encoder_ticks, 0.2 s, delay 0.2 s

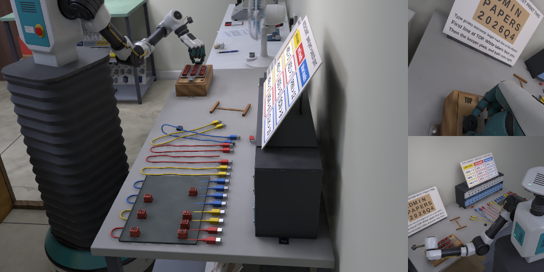R joints 34 -3 71 -42 -104 84, 523 -311 926, 0 0 -100, -5 -100 0, 13, tips 11 27 124, 16 66 126, 7 45 63, -9 43 56, -22 42 51. Torso joints 403. Base. Camera -1095 -1349 1570, 74 47 -48, 51 -86 -7
2436,2009,2861,1575,865,3002,13,11,27,124,16,66,126,7,45,63,-9,43,56,-22,42,51,403,0,0,2048

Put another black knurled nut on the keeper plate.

2438,2009,2867,1575,859,2997,22,14,21,124,15,72,126,6,43,73,-10,41,64,-21,39,57,403,0,0,2048
